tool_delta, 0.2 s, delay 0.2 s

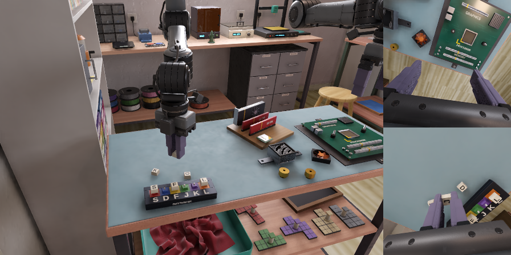R -41 401 566, 0 100 0, 86 0 -50, 17. L 499 255 666, 0 100 0, 90 0 43, 94. Base. Camera 472, 0 50 87, 100 0 0

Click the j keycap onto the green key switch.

R445555509500500577483 L500500500 B500500500
